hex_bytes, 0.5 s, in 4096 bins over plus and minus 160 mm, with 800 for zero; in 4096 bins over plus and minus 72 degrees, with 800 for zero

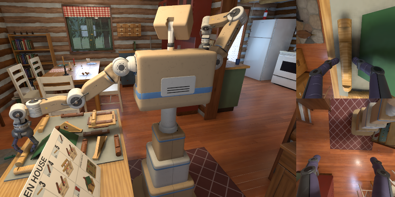R 428 253 1287, 0 100 0, -97 0 -24, 126, tips 0 -74 146, 0 74 147. L -663 603 695, -12 99 -3, 96 12 24, 33, tips 0 25 146, 0 -25 146. Base. Camera 635, 0 40 92, 100 1 0

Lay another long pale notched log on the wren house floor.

80080080080080080000080080080080080080080280180F800800800E7A8007927E98008A57D0800800800
